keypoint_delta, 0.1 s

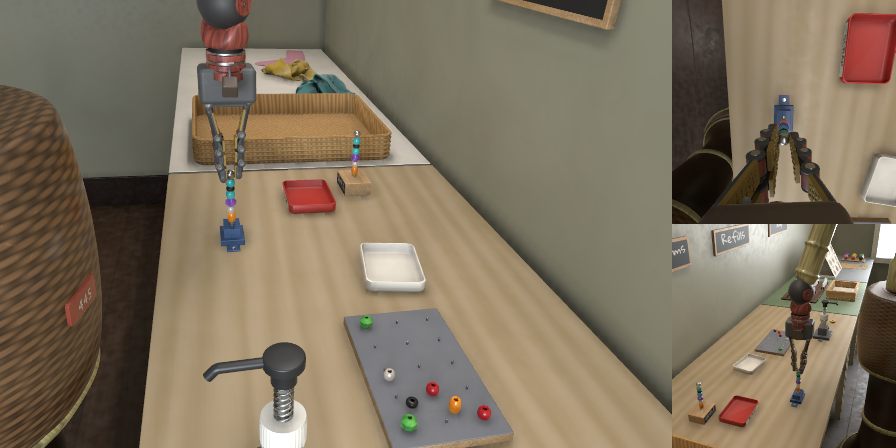R -169 387 931, 0 100 0, 96 0 28, 14. Camera 531, 2 47 88, 100 -5 0

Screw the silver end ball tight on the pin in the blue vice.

R499500500514500514488499486
